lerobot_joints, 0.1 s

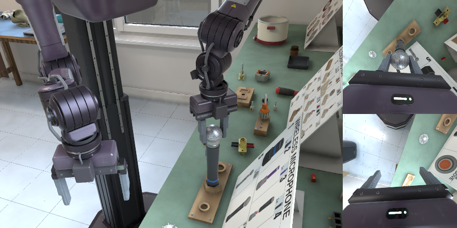R joints -5 -7 23 113 -16 -105 32, 392 -319 1010, 0 0 -100, 64 77 0, 110. L joints 77 16 -108 92 -69 -13 142, 404 28 983, 0 0 -100, 39 92 0, 48. Torso joints 945. Base. Camera 867 -514 1491, -64 56 -52, 68 73 -6
{"right_j1.pos": -5.4, "right_j2.pos": -7.2, "right_j3.pos": 22.7, "right_j4.pos": 112.6, "right_j5.pos": -16.2, "right_j6.pos": -105.4, "right_j7.pos": 32.4, "right_grip.pos": 100, "left_j1.pos": 76.6, "left_j2.pos": 16.3, "left_j3.pos": -108.0, "left_j4.pos": 91.9, "left_j5.pos": -68.5, "left_j6.pos": -13.5, "left_j7.pos": 142.0, "left_grip.pos": 44, "t1.pos": 945.2, "forward.pos": 0.0, "left.pos": 0.0, "turn_left.pos": 0.0}

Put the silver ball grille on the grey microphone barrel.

{"right_j1.pos": -5.3, "right_j2.pos": -7.2, "right_j3.pos": 22.7, "right_j4.pos": 112.6, "right_j5.pos": -16.2, "right_j6.pos": -105.4, "right_j7.pos": 32.4, "right_grip.pos": 100, "left_j1.pos": 76.0, "left_j2.pos": 16.1, "left_j3.pos": -108.4, "left_j4.pos": 91.1, "left_j5.pos": -67.9, "left_j6.pos": -13.9, "left_j7.pos": 141.5, "left_grip.pos": 35, "t1.pos": 945.2, "forward.pos": -0.2, "left.pos": 0.0, "turn_left.pos": 0.0}
